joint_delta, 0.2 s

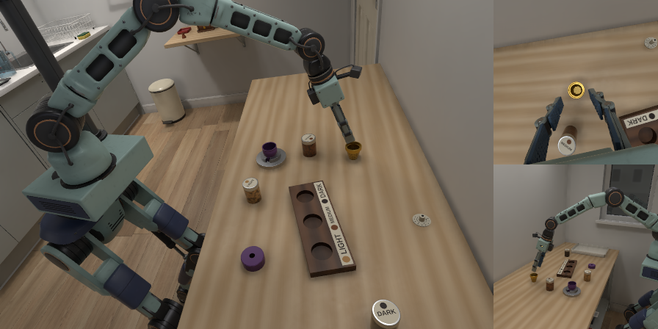R joints -36 55 -9 67 5 40 10, 650 362 110, 30 11 -95, 33 -94 -1, 62. Torso joints 318. Base. Camera 726 -415 630, -38 69 -61, 92 33 -20

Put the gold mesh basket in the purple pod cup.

R511534506461502498493500 B500500500
